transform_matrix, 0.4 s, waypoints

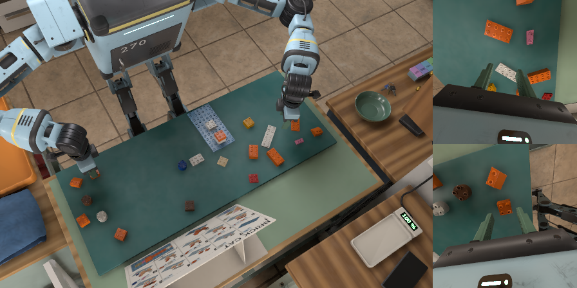R 355 -354 868, -1 1 -100, -100 1 1, 49. L 532 320 894, -1 0 -100, 87 -50 -1, 49. Base. Camera 981 -294 2019, -38 27 -88, 51 86 4
right matrix: -0.012 -1.000 -0.007 0.355 -1.000 0.012 0.012 -0.354 -0.012 0.007 -1.000 0.868; gripper: 0.049
left matrix: 0.500 0.866 -0.008 0.532 0.866 -0.500 0.002 0.320 -0.002 -0.008 -1.000 0.894; gripper: 0.049
base: 0.000 0.000 0.000

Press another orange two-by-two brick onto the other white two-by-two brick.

right matrix: -0.010 -1.000 -0.006 0.355 -1.000 0.010 0.013 -0.355 -0.013 0.006 -1.000 0.835
left matrix: 0.500 0.866 -0.009 0.532 0.866 -0.500 0.002 0.320 -0.002 -0.009 -1.000 0.894
